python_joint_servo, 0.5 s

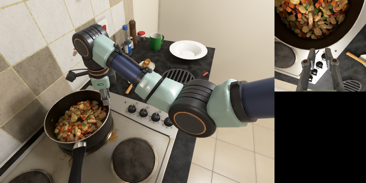R joints 8 38 75 0 -110 -41, 550 -78 128, 6 0 -100, 54 -84 4, 24. Torso joints 563. Base. Camera 265 191 537, 34 -61 -72, -90 -43 -6
arm.servo_j([0.143, 0.669, 1.307, 0.004, -1.917, -0.716])
arm.gripper.move(0.024)
torso.move(0.563)
base.move(0.000, 0.000, 0.000)

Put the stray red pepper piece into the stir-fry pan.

arm.servo_j([0.365, 0.495, 1.572, 0.004, -1.968, -1.053])
